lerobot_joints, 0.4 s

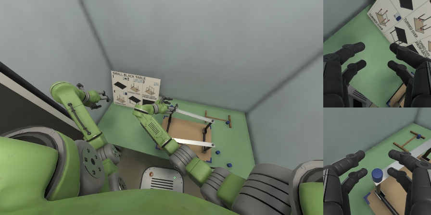R joints -49 8 34 61 -21 -127 -144, 541 -13 237, 60 -67 -44, -74 -67 0, 39, tips 19 -28 147, 18 28 147, -18 27 146, -18 -27 146. L joints 40 -19 65 88 69 -137 152, 465 428 301, 50 4 -87, 58 -75 30, 42, tips 19 29 147, 18 -29 147, -18 -28 147, -18 29 147. Torso joints 799. Base. Camera 103 11 834, 56 7 -83, 12 -99 0
{"right_j1.pos": -48.7, "right_j2.pos": 7.7, "right_j3.pos": 34.2, "right_j4.pos": 60.7, "right_j5.pos": -20.6, "right_j6.pos": -126.6, "right_j7.pos": -143.7, "right_grip.pos": 31, "right_thumb_x.pos": 18.6, "right_thumb_y.pos": -27.9, "right_thumb_z.pos": 146.9, "right_index_x.pos": 18.4, "right_index_y.pos": 27.5, "right_index_z.pos": 146.7, "right_middle_x.pos": -18.4, "right_middle_y.pos": 27.1, "right_middle_z.pos": 146.5, "right_ring_x.pos": -18.4, "right_ring_y.pos": -26.9, "right_ring_z.pos": 146.3, "left_j1.pos": 40.1, "left_j2.pos": -19.0, "left_j3.pos": 64.9, "left_j4.pos": 87.7, "left_j5.pos": 69.2, "left_j6.pos": -136.9, "left_j7.pos": 152.4, "left_grip.pos": 33, "left_thumb_x.pos": 18.5, "left_thumb_y.pos": 28.7, "left_thumb_z.pos": 146.7, "left_index_x.pos": 18.4, "left_index_y.pos": -28.8, "left_index_z.pos": 146.7, "left_middle_x.pos": -18.4, "left_middle_y.pos": -28.3, "left_middle_z.pos": 146.9, "left_ring_x.pos": -18.4, "left_ring_y.pos": 28.7, "left_ring_z.pos": 146.8, "t1.pos": 799.0, "forward.pos": 0.0, "left.pos": 0.0, "turn_left.pos": 0.0}

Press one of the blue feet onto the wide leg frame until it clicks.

{"right_j1.pos": -42.3, "right_j2.pos": 6.1, "right_j3.pos": 41.9, "right_j4.pos": 65.1, "right_j5.pos": 1.9, "right_j6.pos": -134.1, "right_j7.pos": -146.8, "right_grip.pos": 31, "right_thumb_x.pos": 18.6, "right_thumb_y.pos": -27.9, "right_thumb_z.pos": 146.8, "right_index_x.pos": 18.4, "right_index_y.pos": 27.8, "right_index_z.pos": 146.6, "right_middle_x.pos": -18.4, "right_middle_y.pos": 26.9, "right_middle_z.pos": 146.7, "right_ring_x.pos": -18.4, "right_ring_y.pos": -27.5, "right_ring_z.pos": 146.3, "left_j1.pos": 40.1, "left_j2.pos": -19.0, "left_j3.pos": 64.9, "left_j4.pos": 87.7, "left_j5.pos": 69.2, "left_j6.pos": -136.9, "left_j7.pos": 152.4, "left_grip.pos": 33, "left_thumb_x.pos": 18.5, "left_thumb_y.pos": 28.9, "left_thumb_z.pos": 147.0, "left_index_x.pos": 18.4, "left_index_y.pos": -29.4, "left_index_z.pos": 147.0, "left_middle_x.pos": -18.4, "left_middle_y.pos": -28.7, "left_middle_z.pos": 146.9, "left_ring_x.pos": -18.4, "left_ring_y.pos": 29.2, "left_ring_z.pos": 146.9, "t1.pos": 799.0, "forward.pos": 0.0, "left.pos": 0.2, "turn_left.pos": 0.0}
